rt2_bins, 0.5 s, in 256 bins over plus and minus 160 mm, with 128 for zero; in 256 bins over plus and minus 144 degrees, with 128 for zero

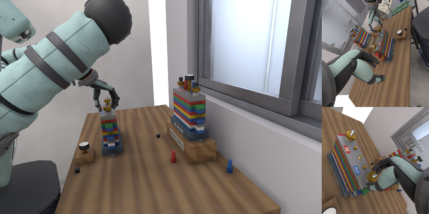R 413 31 984, 0 0 -100, 99 13 0, 38, tips 12 14 104, 20 65 105, 5 65 105. L 371 339 1041, 0 0 -100, -50 87 0, 34, tips 13 -16 104, 20 -62 105, 5 -63 105. Base. Camera 222 -668 1180, 50 82 -28, 84 -53 -5

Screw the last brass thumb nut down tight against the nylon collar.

0 128 128 128 128 128 173 164 128 132 128 128 123 128 128 123 128 128 128 128 128 128 128 146 128 128 128 128 128 128 128 128 128 128 128 128
